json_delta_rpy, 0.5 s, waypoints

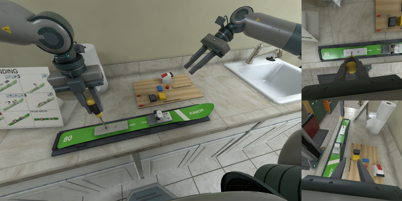R 577 -327 228, 0 66 -75, 100 -1 0, 44. L 450 123 190, 0 1 -100, 6 -100 -1, 29. Base. Head -14 46. Camera 133 -20 523, 67 -16 -72, -23 -97 0

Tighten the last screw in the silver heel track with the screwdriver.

{"right": {"position": {"x": -0.4, "y": -0.5, "z": 0.2}}, "left": {"position": {"x": 0.6, "y": 1.2, "z": -2.7}, "rotation": {"roll": -0.3, "pitch": -0.1, "yaw": -79.1}, "grip": 0.00}, "head": {"pan": 0.1, "tilt": -0.2}}
